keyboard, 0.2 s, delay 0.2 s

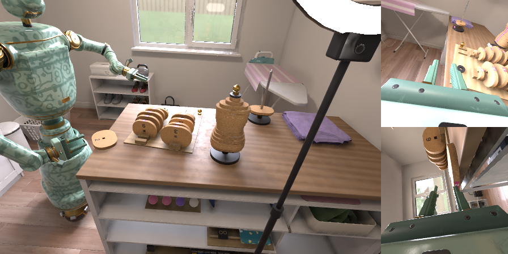R -510 601 787, 67 1 74, 2 100 -3, 40. L -298 468 1346, 94 34 -6, -6 -1 -100, 29. Base. Camera 1443, 2 53 85, 100 -5 0

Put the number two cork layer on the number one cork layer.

-
